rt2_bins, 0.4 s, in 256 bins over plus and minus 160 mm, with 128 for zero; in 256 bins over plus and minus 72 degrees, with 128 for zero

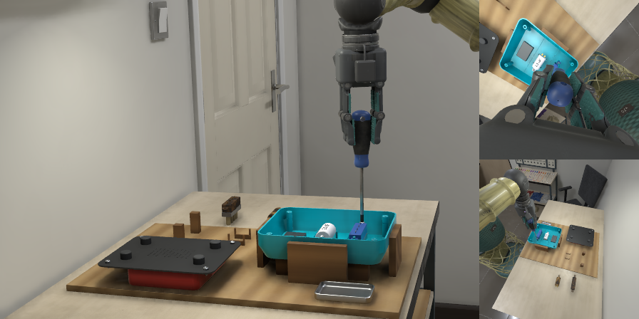R 535 -4 1096, 0 0 -100, -96 -29 0, 31. Base. Camera 394 1362 1339, 25 -95 -20, -97 -25 -4

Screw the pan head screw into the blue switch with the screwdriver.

0 127 129 127 128 128 45 254 128 128 128
